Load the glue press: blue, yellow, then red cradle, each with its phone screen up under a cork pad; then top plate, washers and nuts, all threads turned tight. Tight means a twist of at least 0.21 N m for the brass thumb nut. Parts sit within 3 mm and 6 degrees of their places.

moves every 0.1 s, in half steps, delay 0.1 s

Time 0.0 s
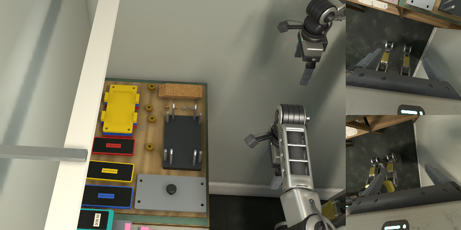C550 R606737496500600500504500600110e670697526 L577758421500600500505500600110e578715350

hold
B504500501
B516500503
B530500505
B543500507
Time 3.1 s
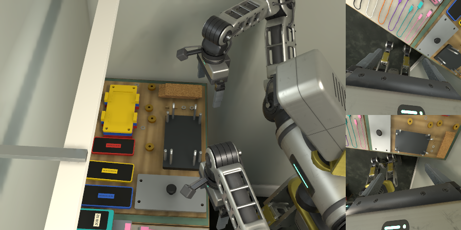C550 R535737472500600500470500595110e584697523 L534758391500600500469500595110e560715325

R493510518496524501500e501522516
R492514522494532501500e498532521
R491518526494542499500e498538523
R489524528493548497500e496544525
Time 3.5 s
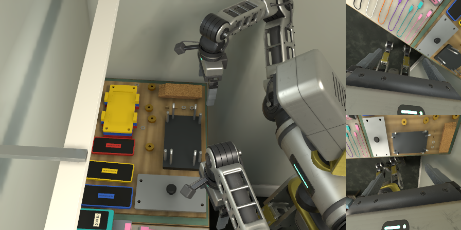C550 R533739476499600496491504599110e584702526 L534758391500600500469500595110e560714325

R485530529493554497500e494548525
R483534528493558495500e488554525
R482538524493560495500e484558521
R481544518495562493500e479562520
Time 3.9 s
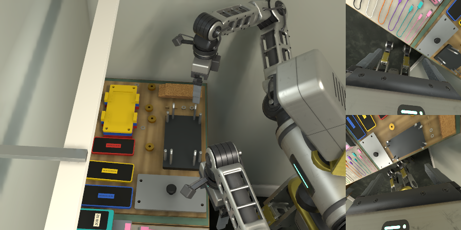C550 R530746482500600490533509594110e583712531 L534758391500600500469500595110e560715325

R480548512496564491500e472560515
R476548504498562490500e465558510
R475546496500560490500e460554505
R476544490502558489500e455552500
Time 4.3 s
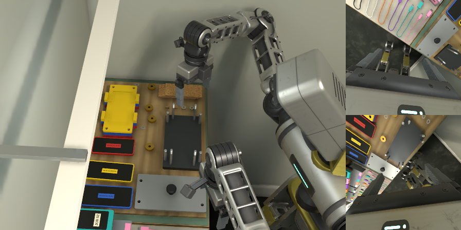C550 R525757484501599487573508568110e577726535 L534758391500600500469500595110e560714325

R475540484504556491500e453546496
R474536480507552495500e450536491
R476532478509548496500e453530488
R478526478510542498500e455524486
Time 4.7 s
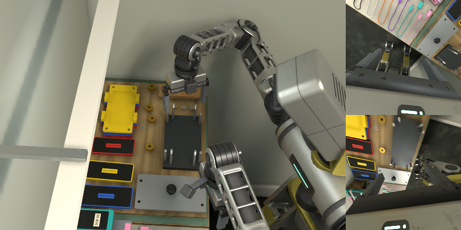C550 R519765480503599490594501533110e567736534 L534758391500600500469500595110e560714325

R480520477508538499500e459520485
R482516479508532501500e465514486
R485514482509526503500e469506487 Le502498500
R487510486507522503500e477502488
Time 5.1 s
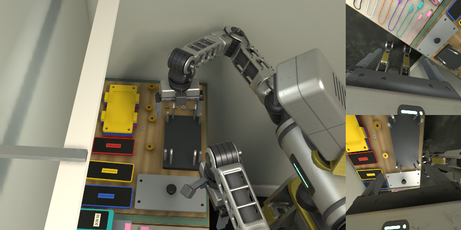C550 R515770476502600497600498506110e557741530 L534758392500600500469500595110e560714325

R490502490505516503500e482502491
R495502493504510501500e487502494
Re493502497
hold
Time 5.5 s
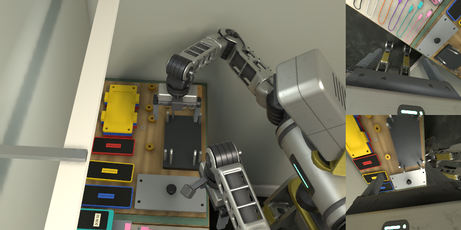C550 R513771474500600500600500496110e553741528 L534758391500600500469500595110e560714325

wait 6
R498502502
R491504508 L503500493
R482506515498500498500 L505500485
R469512528 L507500470
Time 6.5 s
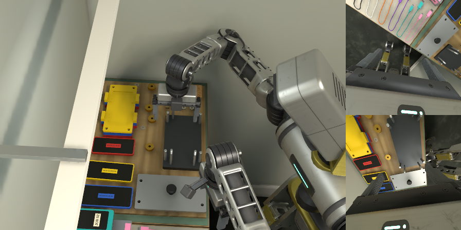C550 R512771474500600500600500496110e553741528 L535758391500600500469500595110e560714324

R453518543 L510500455
R439524556 L514500441
R428530564 L516500434
R425532567 L515500438
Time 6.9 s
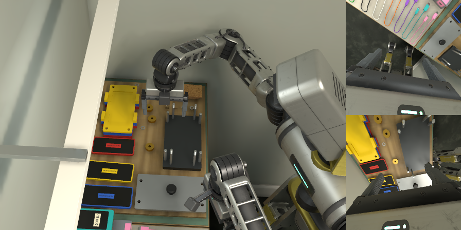C550 R502775483501600499600499496110e554742529 L537758381500600500469500595110e565716316

R425536567 L513500449
R425540567 L510500466
R426542564e470510483 L507500481
R428546564e465510478 L503500491
